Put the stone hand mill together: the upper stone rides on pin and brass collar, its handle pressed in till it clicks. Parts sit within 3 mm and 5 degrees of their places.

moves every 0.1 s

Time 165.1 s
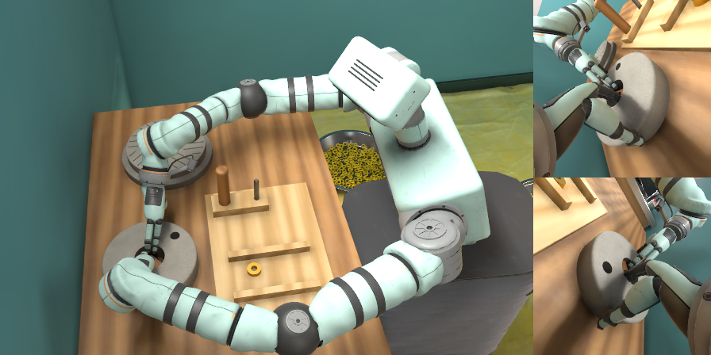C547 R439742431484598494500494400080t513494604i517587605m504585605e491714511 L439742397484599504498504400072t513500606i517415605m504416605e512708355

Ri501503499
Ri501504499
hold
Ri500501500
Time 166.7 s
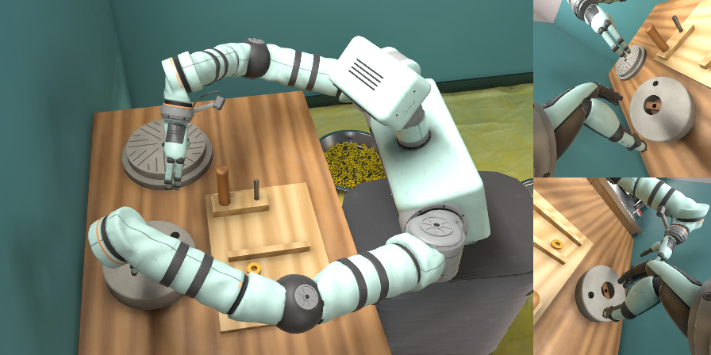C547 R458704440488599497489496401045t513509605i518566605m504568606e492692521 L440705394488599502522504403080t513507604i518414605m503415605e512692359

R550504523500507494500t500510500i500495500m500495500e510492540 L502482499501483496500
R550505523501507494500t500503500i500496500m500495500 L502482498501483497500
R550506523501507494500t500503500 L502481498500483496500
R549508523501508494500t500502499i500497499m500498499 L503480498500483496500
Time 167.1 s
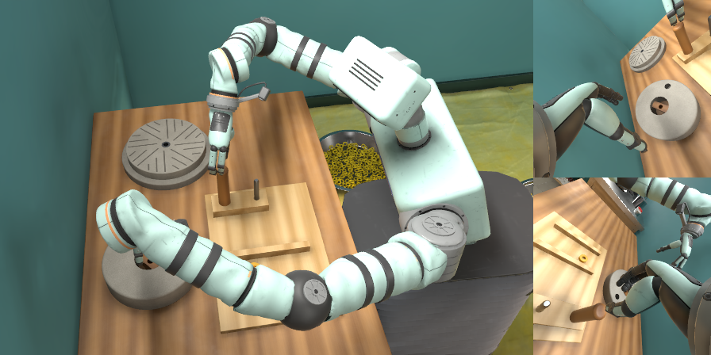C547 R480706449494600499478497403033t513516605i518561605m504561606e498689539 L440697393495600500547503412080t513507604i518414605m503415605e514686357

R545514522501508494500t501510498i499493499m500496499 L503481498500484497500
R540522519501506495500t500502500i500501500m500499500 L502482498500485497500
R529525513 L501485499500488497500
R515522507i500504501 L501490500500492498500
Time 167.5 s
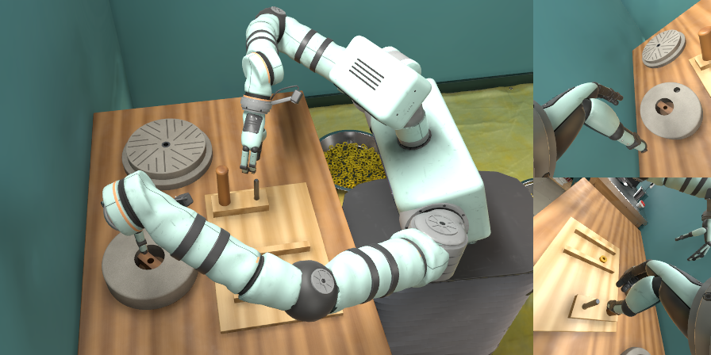C547 R494714456499600500470499404028t513519605i518560605m504560605e504688550 L441689392499600500565500424080t513507604i518414605m503415605e516681358

R505516503i500501500 L501495500500495499500
R502509501t500499500 L501497500
R501504501500500499500
hold
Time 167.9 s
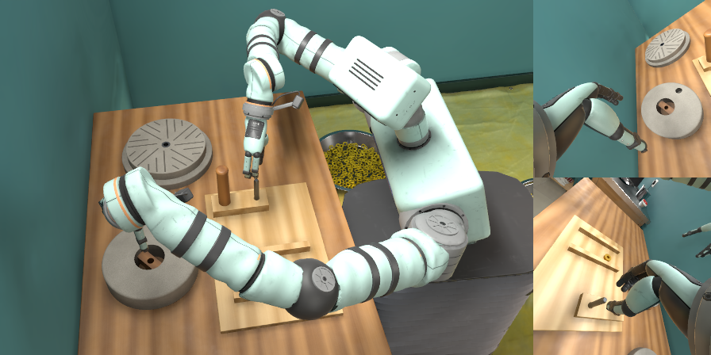C547 R495717456500600500471500404029t513518605i518560605m504560605e504691551 L441688392500600500567500426080t513507604i518414605m503415605e516680358

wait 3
R501501501
R501502501
hold
hold
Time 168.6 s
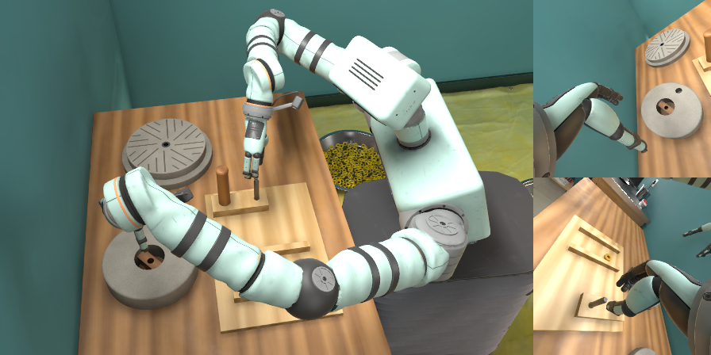C547 R495718456500600500471500404029t513518605i518560605m504560605e504691551 L441688392500600500567500425080t513507604i518414605m503415605e516680358

hold
R500509501t500502500i500498500m500499500
R500518501t500505499m500498500
R501521501t500503500
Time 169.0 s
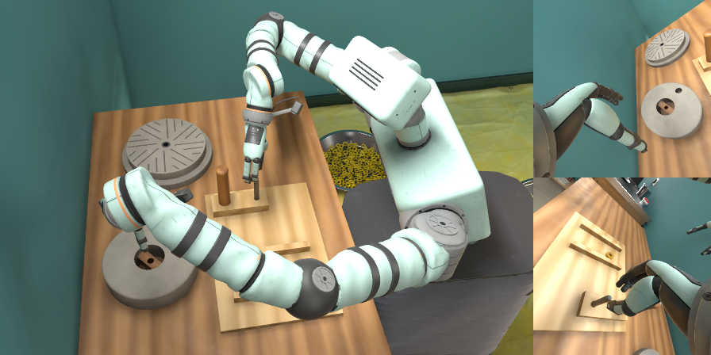C547 R495723456500600500471500404026t513521604i518559605m504559605e503693551 L441688392500600500567500425080t513507604i518414605m503415605e516680358

R501521501t500502500
R501519501t500505499i500497499m500498499
R501516501t500501500i500499500m500499500
R501509501t500504499i500497500m500498500
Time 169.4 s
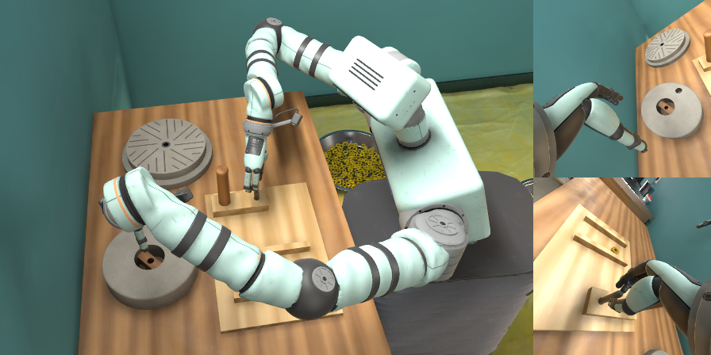C547 R495730456500600500471500404021t513524604i518557605m504557605e503698552 L441688392500600500567500425080t513507604i518414605m503415605e516680358

Rt500498501i500500501m500499501
R501501501t500502500m500499500
Rt500505499i500498499m500498499
Rt500504500i500495500m500495500
Rt500503500i500495500
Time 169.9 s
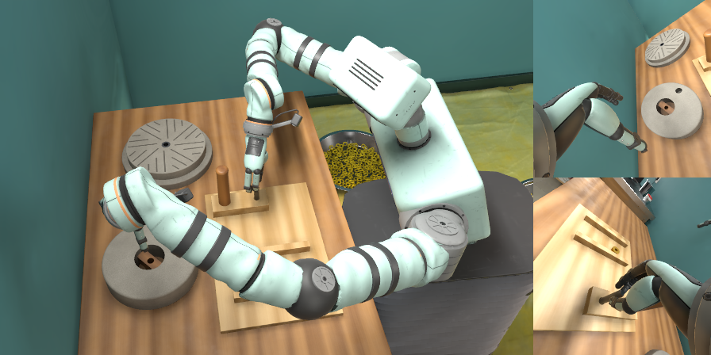C547 R495730456500600500471500404017t513526604i518555605m504555605e503698552 L441688392500600500567500425080t513507604i518414605m503415605e516680358

Rt500502501m500496501
Rt500503500i500495500m500495500
Rt500503500i500495500m500494500
Rt500504500i500495500m500494499
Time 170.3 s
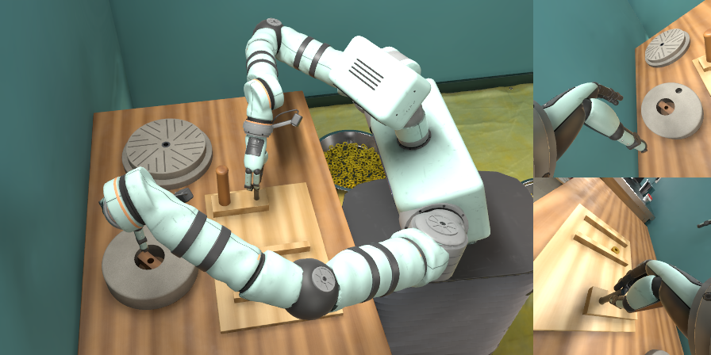C547 R495730456500600500471500404008t513529604i518550606m504549606e503698552 L441688392500600500567500425080t513507604i518414605m503415605e516680358

Rt500499500i500497500
Rt500504499i500498499m500499499
Rt500508497i500496498m500499499
Ri500497498
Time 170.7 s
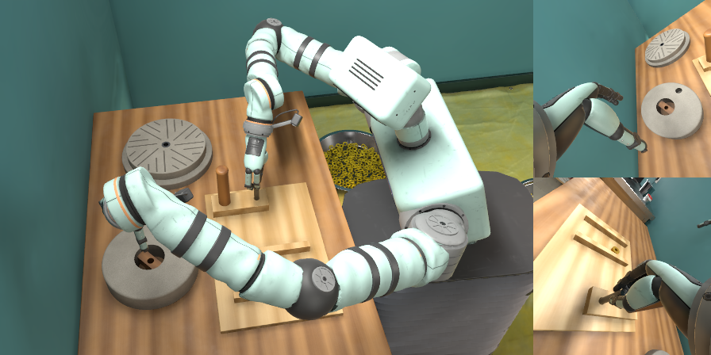C547 R495730456500600500471500404006t513529605i518548605m504547606e503698552 L441688392500600500567500425080t513507604i518414605m503415605e516680358

Rt500509498i500496499m500497499
Rt501507498
hold
Ri499495498
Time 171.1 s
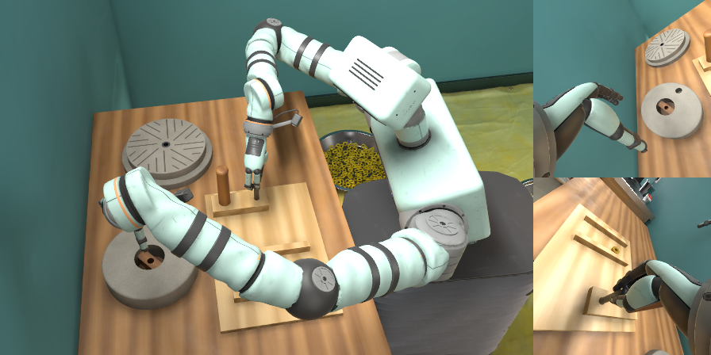C547 R495730456500600500471500404005t513530604i518548606m504548606e503698552 L441688392500600500567500425080t513507604i518414605m503415605e516680358

R500495501
R500486501
R501475501
R501466501
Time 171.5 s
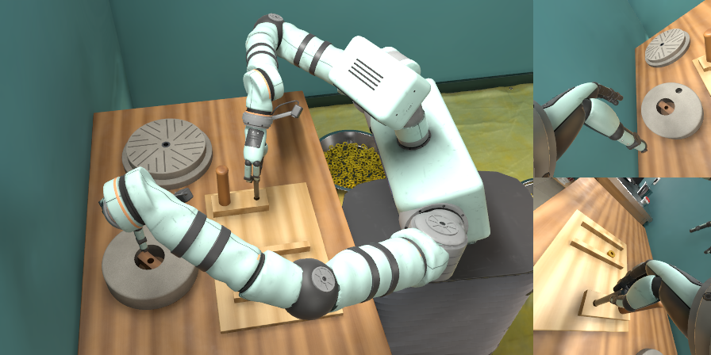C547 R495724456500600500471500404005t513530604i518548605m504547606e503694551 L441688392500600500567500425080t513507604i518414605m503415605e516680358

R495463505500502500500
R486465512500504500500
R476473519500508500500
R468486525500514501500
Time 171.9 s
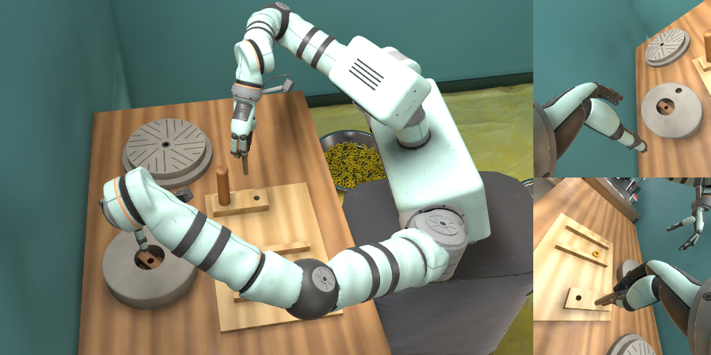C547 R487708462500600500462500408005t513530604i518548605m504547606e506687553 L441688392500600500567500425080t513507604i518414605m503415605e516680358

R462495529500518501500
R459499532500519500500
R457500533501519500500
R456501533501518501500
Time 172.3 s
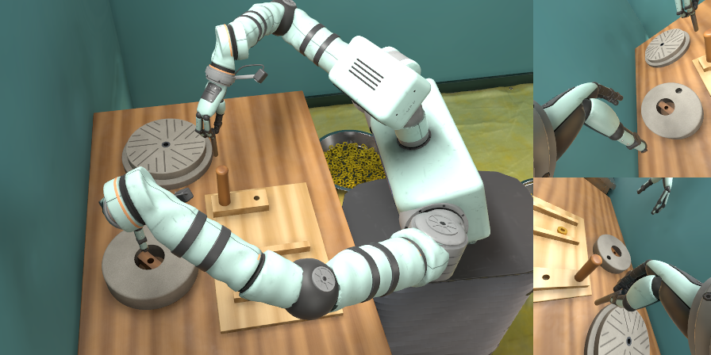C547 R468707476501600500437501422005t513530604i518548605m504547606e510687558 L441688392500600500567500425080t513507604i518414605m503415605e516680358

R456502533500518501500
R456502533500519501500
R458504532501519501500
R462507529501519501500
